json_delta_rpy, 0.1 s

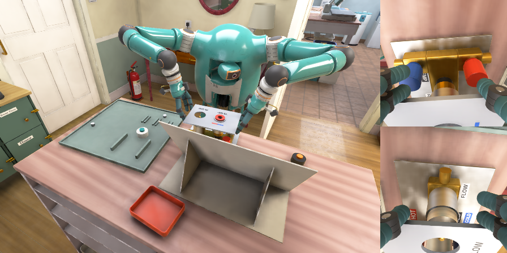R 477 -109 971, 2 33 -94, -100 -4 -4, 70, tips 0 -44 145, 12 42 146, -12 43 147. L 498 128 969, -2 -33 -94, 98 -20 5, 70, tips 0 44 145, 12 -43 146, -12 -43 147. Base. Camera 1198 101 1460, -77 -21 -60, -27 96 1

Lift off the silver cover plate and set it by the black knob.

{"right": {"position": {"x": 0.0, "y": -0.1, "z": 9.3}, "grip": 0.57}, "left": {"position": {"x": -0.1, "y": 0.6, "z": 9.3}, "grip": 0.57}}
